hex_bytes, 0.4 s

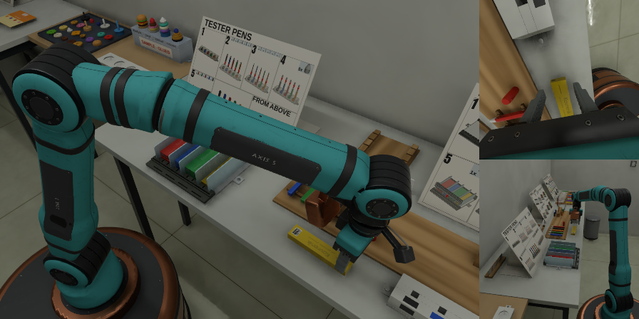R 188 684 432, -8 99 7, -68 0 -73, 54. Base. Camera 734, -4 68 73, 100 5 0

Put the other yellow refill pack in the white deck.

822803929800800800816800800800
